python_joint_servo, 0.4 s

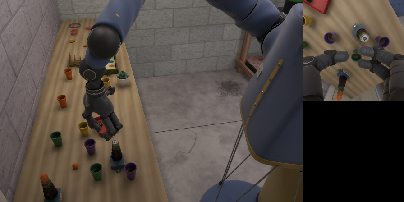R joints 122 0 -119 97 -58 28 33, 701 179 924, 0 0 -100, -90 43 0, 20, tips 0 -22 158, 15 21 160, -15 21 159. Torso joints 575. Camera 432 787 1556, 12 -79 -60, -99 -15 1
arm.servo_j([2.124, -0.009, -2.077, 1.693, -1.006, 0.485, 0.572])
arm.gripper.move(0.020)
arm.move_thumb(0.000, -0.022, 0.158)
arm.move_index(0.015, 0.021, 0.160)
arm.move_middle(-0.015, 0.021, 0.159)
torso.move(0.575)

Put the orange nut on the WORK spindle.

arm.servo_j([2.154, -0.107, -2.240, 1.569, -0.839, 0.571, -0.168])
arm.gripper.move(0.022)
arm.move_thumb(0.000, -0.023, 0.159)
arm.move_middle(-0.015, 0.021, 0.160)
